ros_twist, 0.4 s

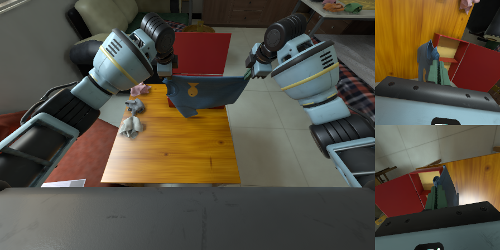R 676 -261 866, 37 1 -93, -93 1 -37, 3. L 678 79 865, 37 0 -93, 93 -1 37, 4. Base. Head 0 58. Camera 207 0 1217, 53 0 -85, 0 -100 0

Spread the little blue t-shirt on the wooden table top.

right_twist: {linear: {x: -0.071, y: 0.000, z: -0.051}, angular: {x: 0.00, y: -0.08, z: 0.01}}
right_gripper: {position: 0.001}
left_twist: {linear: {x: -0.074, y: 0.000, z: -0.049}, angular: {x: 0.00, y: -0.07, z: 0.00}}
left_gripper: {position: 0.001}
cmd_vel: {linear: {x: 0.000, y: 0.000}, angular: {z: 0.000}}
head: {pan: 0.00, tilt: 0.00}
